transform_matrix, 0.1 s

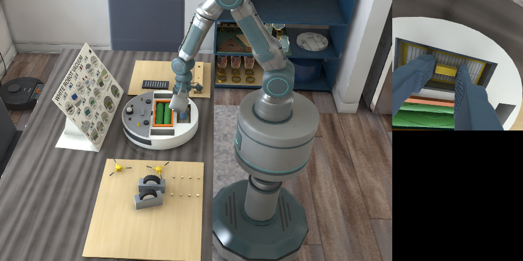R 396 -29 821, -1 16 -99, -3 99 16, 35. Base. Camera 338 1475 2103, 0 -74 -67, -100 -2 2
matrix: -1.000 -0.031 -0.006 0.396 -0.031 0.987 0.158 -0.029 0.001 0.158 -0.987 0.821; gripper: 0.035
base: 0.000 0.000 0.000

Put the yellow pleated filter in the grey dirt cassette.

matrix: -1.000 -0.030 -0.006 0.396 -0.031 0.987 0.161 -0.028 0.001 0.161 -0.987 0.822; gripper: 0.043
